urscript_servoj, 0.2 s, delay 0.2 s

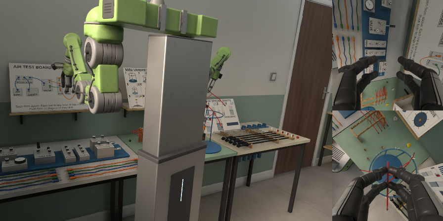R joints 80 28 73 18 128 165 88, 258 -691 419, 34 9 -94, 59 -80 13, 0, tips 18 -6 146, 18 8 146, -18 7 146, -18 -8 146. L joints -10 -7 85 59 115 154 -65, 554 113 421, 37 -7 -93, 91 -16 38, 40, tips 18 28 147, 18 -28 146, -18 -28 147, -18 28 146. Torso joints 755. Base. Camera -749 704 639, 68 -70 -22, -70 -71 7
servoj([1.3931, 0.4928, 1.2679, 0.3114, 2.2304, 2.8843, 1.5381]) # right
rq_move(255) # right
set_thumb([0.018, -0.006, 0.146]) # right
set_index([0.018, 0.008, 0.146]) # right
set_middle([-0.018, 0.007, 0.146]) # right
set_ring([-0.018, -0.008, 0.146]) # right
servoj([-0.1708, -0.1235, 1.4867, 1.0286, 2.0128, 2.6820, -1.1370]) # left
rq_move(174) # left
set_thumb([0.018, 0.028, 0.147]) # left
set_index([0.018, -0.028, 0.146]) # left
set_middle([-0.018, -0.028, 0.147]) # left
set_ring([-0.018, 0.028, 0.146]) # left
set_torso([0.755])
set_base([0.000, 0.000, 0.0000])

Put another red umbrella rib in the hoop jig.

servoj([1.4763, 0.9931, 0.6144, 0.3258, 2.3099, 2.7758, 1.6440]) # right
set_thumb([0.018, 0.007, 0.140]) # right
set_index([0.018, -0.011, 0.136]) # right
set_middle([-0.018, -0.012, 0.136]) # right
set_ring([-0.018, 0.010, 0.137]) # right
servoj([-0.1683, -0.1222, 1.4855, 1.0276, 2.0141, 2.6813, -1.1379]) # left
set_base([0.000, 0.000, -0.0001])
